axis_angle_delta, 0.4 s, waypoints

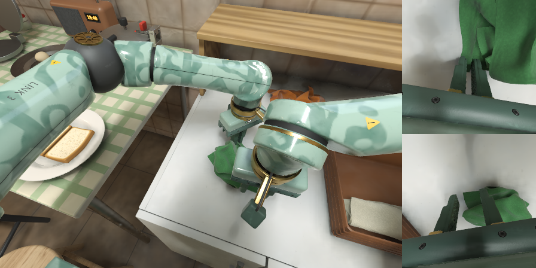R 418 -37 73, 8 0 -100, -3 100 0, 34. L 579 27 13, 1 0 -100, -72 69 -1, 9. Base. Head 19 52. Camera 242 24 450, 59 20 -79, 32 -95 0

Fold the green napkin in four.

right position: 0.0 0.0 0.0
left position: -0.3 0.2 -0.3; rotation: 0.39 0.64 -0.66 0.8; gripper: 0.3
base: 0.0 0.0 0.0
